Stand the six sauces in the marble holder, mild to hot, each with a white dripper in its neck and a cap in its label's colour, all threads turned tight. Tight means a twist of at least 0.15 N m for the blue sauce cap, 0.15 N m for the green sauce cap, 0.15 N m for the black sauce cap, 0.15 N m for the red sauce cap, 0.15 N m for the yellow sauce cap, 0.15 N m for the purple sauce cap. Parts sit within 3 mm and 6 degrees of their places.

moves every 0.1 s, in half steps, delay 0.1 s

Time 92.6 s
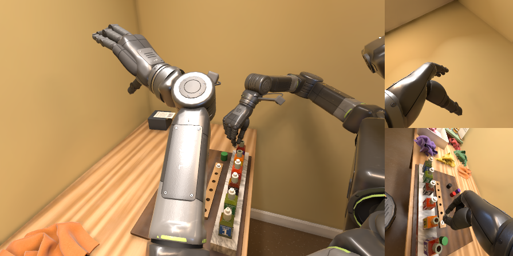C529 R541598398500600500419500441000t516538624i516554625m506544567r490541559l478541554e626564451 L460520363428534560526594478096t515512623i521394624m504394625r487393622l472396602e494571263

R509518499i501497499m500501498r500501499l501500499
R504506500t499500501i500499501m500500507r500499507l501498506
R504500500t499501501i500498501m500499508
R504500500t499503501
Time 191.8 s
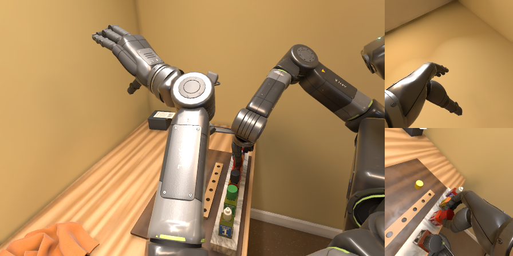C529 R537607382503600498524501597022t515528624i524564625m506566625r490543556l478542551e583534408 L459520363428534560526594478096t515512623i521394624m504394625r487393622l472396602e493570263

R505500501499446503500t500499500i500502500m500501500e516506530
R505498501498406504500t500498500i500502500m500502500
R507494500498390504500t500498500i500503500m500503500
R506492499498388504500t500494500i500507500m500506500r500499502l500499501
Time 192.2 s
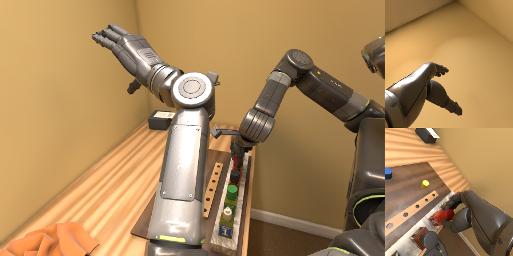C529 R537607382503600499492501600026t515525625i524566625m506568625r490543556l478542551e586536415 L459520363428534560526594478096t515512623i521394624m504394625r487393622l472396602e493570263

R506494499499388505500t500496500i500506500m500504500r500496504l501498505
R504496500499388505500r500499505l500499504
R503496501499388503500r500499503l501498504
R503496501498390501500r500501504l501499504e580542571
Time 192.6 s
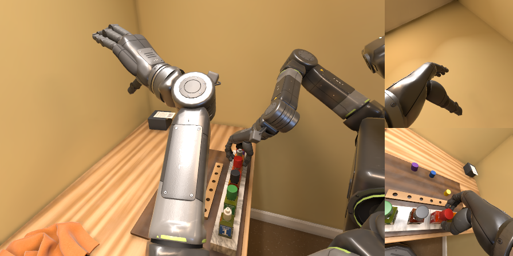C529 R538606382501600499422501563036t515521625i524572625m506573625r490541560l478540554e600540431 L459520363428534560526594478096t515512623i521394624m504394625r487393622l472396602e494571263

R504498502498396501500l501499504
R503498501499404503500r500501503
R501498502498410501500r500500502
R499498503498414501500
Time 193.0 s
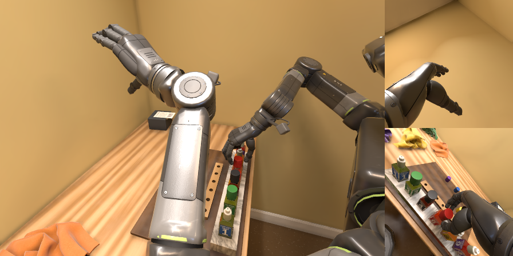C529 R538606382501600500400501492037t514521625i524573625m506573625r490542564l479539559e614549443 L459520363428534560526594478096t515512623i521394624m504394625r487393622l472396602e494570263

R501498502498416501500r500499501
R501498502500412500500r500499501e481580511
R501498502500408500500
R503500501499400498500
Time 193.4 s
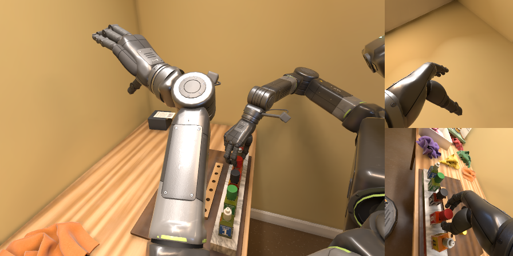C529 R538606382501600501424501435037t514521625i524573625m506573625r490541565l479539559e616561447 L459520363428534560526594478096t515512623i521394624m504394625r487393622l472396602e494571263

R502498499500394500500
R501498497500388500500
R502500499500386500500
R502500499500386500500e413508441
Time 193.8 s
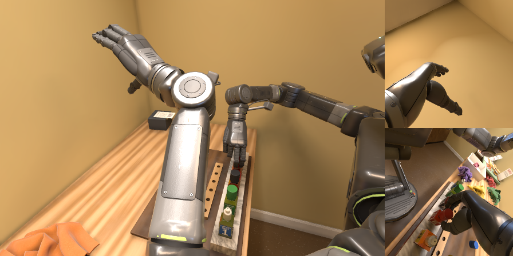C529 R538606382501600501488501401037t514521625i524573625m506573625r490540566l479539559e603572443 L459520363428534560526594478096t515512623i521394624m504394625r487393622l472396602e494571263

R502500499500386500500e416488434
R502498499503386501500e428454431
R503498501503386501500t501502500i500499500m500499500e438424428
R503496501503414501500t501506500i500495500m500495500e461428444
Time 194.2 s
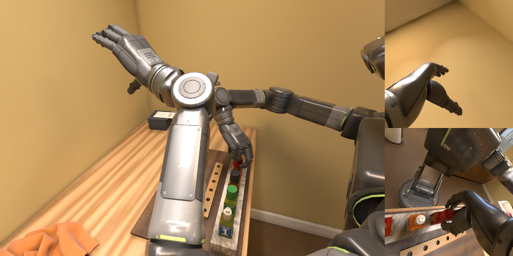C529 R538606382500600500565500424037t514521625i524573625m506573625r490540566l479539559e587570430 L459520363428534560526594478096t515512623i521394624m504394625r487393622l472396602e494571263

R503498501503448501500i500495500e476448461
R502498503503476501500t500505500i500495500m500495500
Rt500505500i500495500m501495500
Rt499500500i500495500m501495500
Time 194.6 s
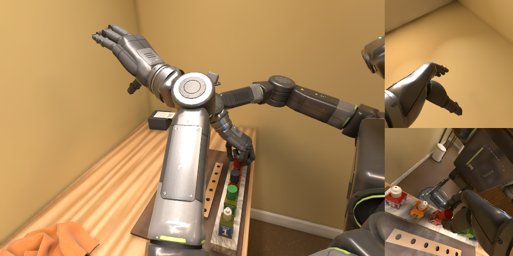C529 R538606382500600501591500459026t515526625i524568625m506568625r490540566l479539559e581559422 L459520363428534560526594478096t515512623i521394624m504394625r487393622l472396602e493570263

Rt500502499i500499499m500499499
Rt501508498i499498499m500498499r500500499
Rt501514496i499496498m499497498r500500497l500501498
Rt501515496i499494498m500494498l501500497
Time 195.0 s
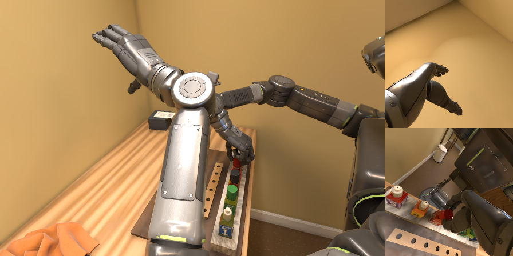C529 R538606382500600501591500460024t515526625i524566625m506566625r490540566l479539559e581559422 L459520363428534560526594478096t515512623i521394624m504394625r487393622l472396602e493571263

R504498500t501513497r500500497l501501497
R504498500500534500500i499493499m500494498r500500497l501501498e515498517
R503498501500582500500l500500498e540494543
R504498502500614500500r500500497l500500498
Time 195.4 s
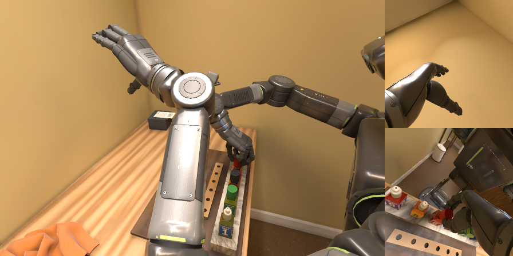C529 R538606382500600501591501458022t515528624i524566625m507566625r490540562l479539556e582559423 L459520363428534560526594478096t515512623i521394624m504394625r487393622l472396602e494571263

R504498502498620501500e579488569
R503498501499620503500r500501497l500501498
R503498501499622503500e594468555
R503500501498622501500
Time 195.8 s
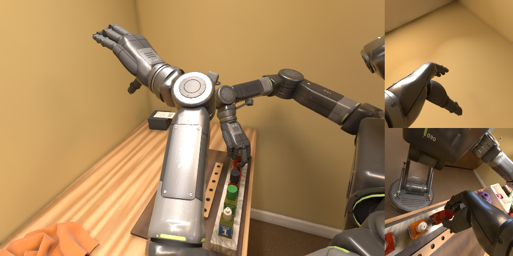C529 R538606382501600501534501406022t514528624i524565626m506566625r490540559l479540554e597556436 L459520363428534560526594478096t515512623i521394624m504394625r487393622l472396602e494570263

R503498501498622501500t503513497r500501498l500501498e588436522
R503498501499612503500
R504498500499598503500e552396471
R503500498499588503500
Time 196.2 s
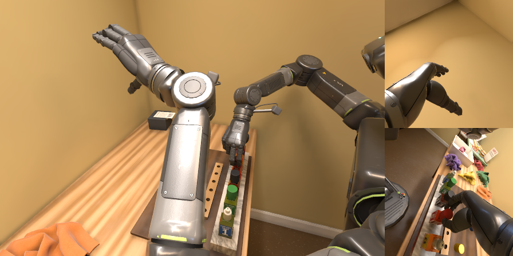C529 R538607382502600501442502419022t515528624i524566626m506566625r490542556l478541551e615543441 L460520363428534560526594478096t515512623i521394624m504394625r487393622l472396602e494571263

R503500498500582500500r499501500e511358395
R502500496500578500500
R503500498500576500500
R504498500501562502500
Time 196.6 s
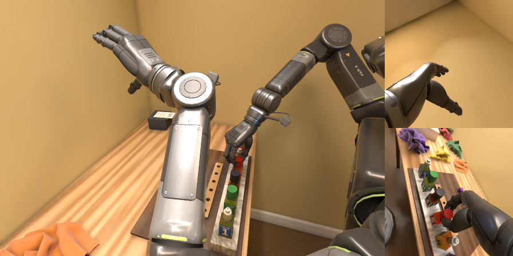C529 R538607382501600499406501466022t515528624i524565626m506566625r490543556l478541551e618516421 L459520363428534560526594478096t515512623i521394624m504394625r487393622l472396602e494571263

R504500502503544501500e482446350
R504500502502532499500e488480418
R505500504499528498500e494492459
R504500502500528500500e495496480
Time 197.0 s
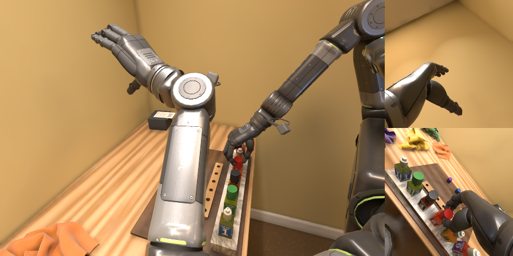C529 R538607381501600499400501500022t515528624i524566626m506566625r490543556l478541551e615501390 L459520362428534560526594478096t515512623i521394624m504394625r487393622l472396602e493571263

R502500499501528502500e495500496
R502500499501528502500e496504505
R502500499500528500500e495506508
R502500499500532500500e491506508
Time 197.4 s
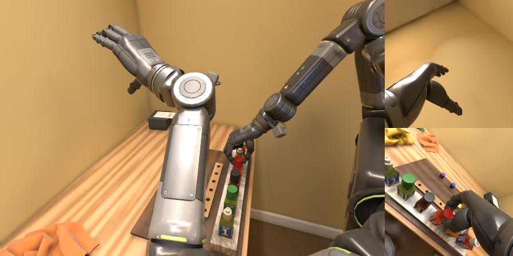C529 R538607382500600499402500520022t516528624i524566626m506566625r490543556l478541551e615501388 L459520363428534560526594478096t515512623i521394624m504394625r487393622l472396602e493571263

R502500499500562500500e477512516
R502500499500596500500e453526526
R502500499500618500500e428546536
R502500499500622500500e413562538
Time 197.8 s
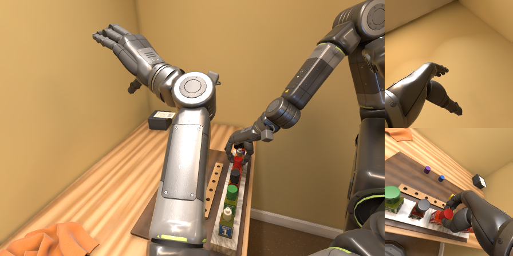C529 R538607382500600499414500551022t516528624i524566626m506566625r490543556l478541551e610504392 L460520363428534560526594478096t515512623i521394624m504394625r487393622l472396602e493571263

R502500499499622498500e405582544
R502500499499618498500e406594545
R504500500499602498500e422592540
R504500500499576498500t501510497i499495498m500496498e442580532
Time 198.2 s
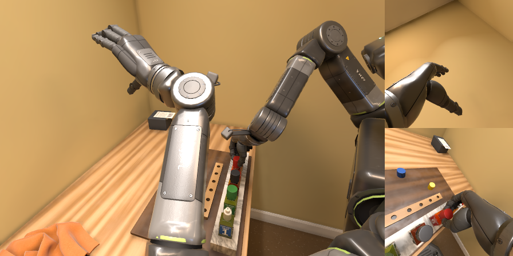C529 R538607382499600499493501600022t515528624i524566626m506566625r490543556l478541551e592519401 L459520363428534560527594478096t515512623i521394624m504394625r487393622l472396602e493571263

R504500500499542498500t500504499i500498499m500498499e468554524
R504500500500510500500t500499500i500501500m500501500e485536521
R504500500500460500500m500501500e501532541
R503500501500416500500t500499500i500502500m500502500
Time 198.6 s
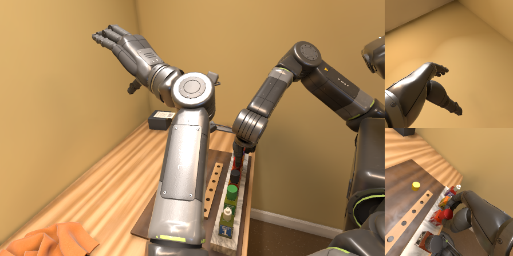C529 R538607382499600500527500596024t515527624i524566625m506566625r490543556l478541551e585531407 L459520363428534560526594478096t515512623i521394624m504394625r487393622l472396602e493571263

R503498501500392500500t500498500i500502500m500503500
R504496500500386500500t500495500i500505500m500505500r500500501l500500501e552514574
R504496500500388500500t500494500i500505500m500505500r500500503l500499503
R503498501500388500500t500496500m500503500r500499504l501497504
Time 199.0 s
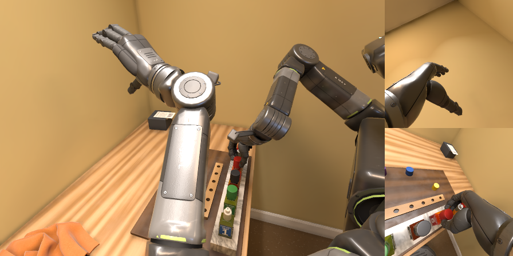C529 R538607382500600499459501591030t515524625i524569625m506570625r490543556l478541551e592534420 L460520363428534560526594478096t515512623i521394624m504394625r487393622l472396602e494570263

R503498501498386501500r500498507l501498505e579534581
R503498501498388501500
R504498502498394501500r500501503l501499502
R504498502498402501500r500500502l500500502e559546548
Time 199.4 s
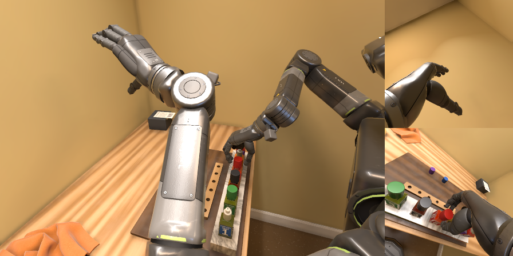C529 R538607382501600499406501533037t515521625i524573625m506573625r490541563l479539557e607541436 L459520363428534560526594478096t515512623i521394624m504394625r487393622l472396602e494571263

R501498502498408501500
R500498500498414501500
R500498500498416501500r500499501l501500501
R500498500498414501500e488588519
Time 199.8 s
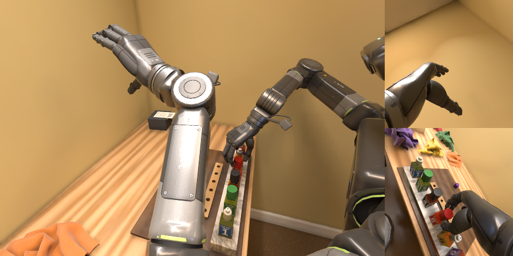C529 R538607382501600500406501466037t515520625i524573625m506573625r490541565l478539559e617551445 L459520363428534560526594478096t515512623i521394624m504394625r487393622l472396602e493571263

R501498502500412500500e467616511
R504500502500408500500e453604496
R503500501500396500500
R502498499500390500500
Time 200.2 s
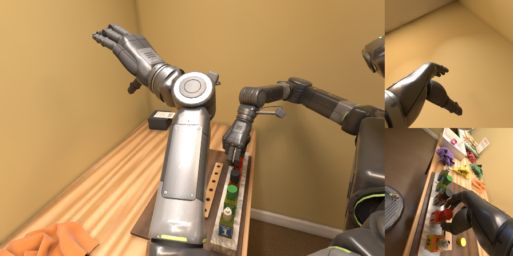C529 R538607382501600501437501422037t515520625i524573625m506573625r490540566l479539559e612570447 L459520363428534560526594478096t515512623i521394624m504394625r487393622l472396602e494571263

R501498497500386500500e415518453
R502498499500386500500e415494444
R502498499502386499500
R502498499503386501500e422462433
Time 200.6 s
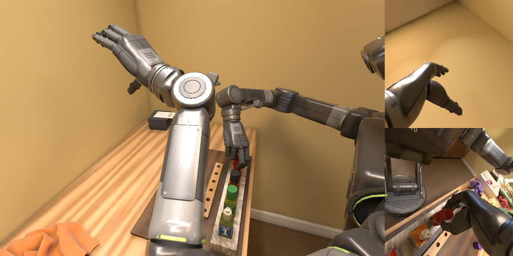C529 R538607382500600500521500402037t515520625i524573625m506573625r490540566l479539559e596575438 L459520363428534560527594478096t515512623i521394624m504394625r487393622l472396602e494571263

R503500498503386501500e433428431
R503496501503400501500t500505500i500495500m500496500e453416437
R503496501502432499500e471438452
R504498502502466499500t500505500i500495500m500495500
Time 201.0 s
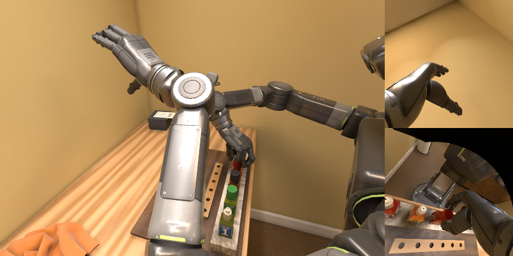C529 R538607382500600500584500446035t515521625i524572625m506572625r490540566l479539559e583563425 L459520363428534560526594478096t515512623i521394624m504394625r487393622l472396602e494570263

R502498503t500505500i500495500m500495500e493488488
R501498502501498502500t500505500i500495500m500495500e497492495
Rt500499500i500495500m500495500e498494497
Rt500504499i499498499m500499499
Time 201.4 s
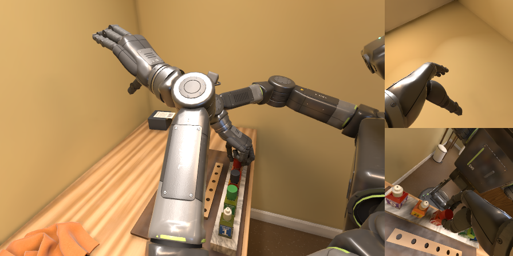C529 R538607382500600501591500459024t515527625i524566626m506566625r490540566l479539559e581559422 L459520363428534560526594478096t515512623i521394624m504394625r487393622l472396602e493571263

R503498501500500500500t501510498i499497499m500498499r500501498l500501499
R503498501500502500500t501516496i499496498m500496498r500500497l500500497
R503498501500540500500t502521493i498491497m500491496r500500497l501500497
R503498501501586502500t502522493i498489497m499490496r500500497l501501497e543502549
